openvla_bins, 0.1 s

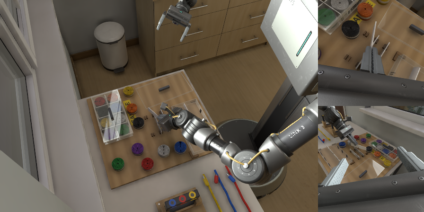R 54 -338 1230, -41 88 -25, -90 -44 -7, 110. L 8 53 1205, -49 -3 87, 72 -58 39, 2. Base. Camera 1852, 0 -55 -83

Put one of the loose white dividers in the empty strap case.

128 128 128 128 128 128 255 136 124 128 128 120 116 1 128 128 128
